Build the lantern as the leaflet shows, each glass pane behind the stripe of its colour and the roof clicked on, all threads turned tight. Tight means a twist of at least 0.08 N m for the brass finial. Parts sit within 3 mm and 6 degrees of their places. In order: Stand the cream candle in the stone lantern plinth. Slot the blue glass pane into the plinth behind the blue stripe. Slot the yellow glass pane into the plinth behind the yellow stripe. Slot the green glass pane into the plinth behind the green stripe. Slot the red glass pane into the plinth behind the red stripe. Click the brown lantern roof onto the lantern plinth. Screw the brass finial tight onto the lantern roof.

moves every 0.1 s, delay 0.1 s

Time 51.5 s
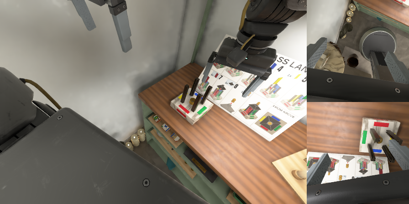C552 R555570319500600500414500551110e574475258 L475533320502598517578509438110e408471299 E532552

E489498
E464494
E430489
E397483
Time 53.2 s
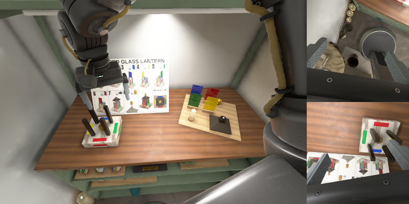C543 R464573324500600500408500461110e524478303 L415536262488598512596509526110e392474195 E479544

R532513511500512500460
R546518516500516500460e535504527
R551520517500518500460e541510535
R553521518500519500460e547516541
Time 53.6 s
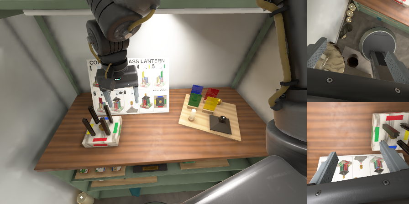C543 R479579330500600500402500481064e537479313 L415536262488598512596509526110e392474195 E479544

R552521518500520500474e548520538
R552521518500520500500e549523535
R552521517500519499500e550526531
R553521518500519499500e553532531
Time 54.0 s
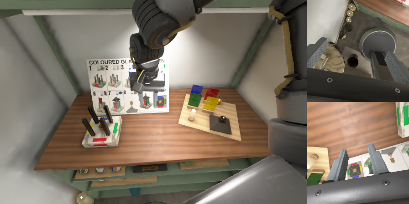C543 R501588338500600500400500509038e557488328 L415536262488598512596509526110e392474195 E479544

R553521518500519499500e552532524
R553521518500520500500e552532518
R552521518500520500500e551533513
R551520517500520499500e551536511
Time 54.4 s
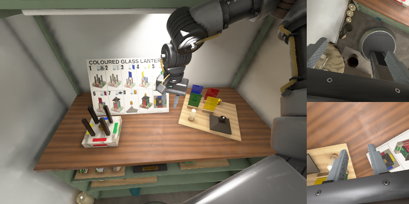C543 R522596346499600500407499536038e579502337 L415536262488598512596509526110e392474195 E479544

R550520517500520499500
R550520517500519499500
R550521518500517500500
R542517515501511500500
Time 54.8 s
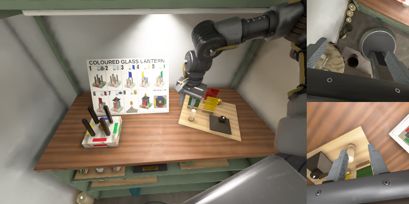C543 R542605353500600499419500559038e598514337 L415536262488598512596509526110e392474195 E479544

R532513511501506499500
R517506506
hold
R499499500500500500500
